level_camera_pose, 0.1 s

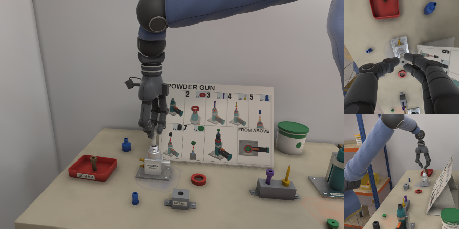R -52 304 685, 1 100 5, 36 -5 93, 9, tips 0 -17 176, 15 14 178, -15 16 177. Base. Camera 468, 1 35 94, 100 -3 0
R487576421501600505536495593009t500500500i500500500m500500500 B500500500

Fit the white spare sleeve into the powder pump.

R487577421501600505536495593000t500510496i500493497m500493498
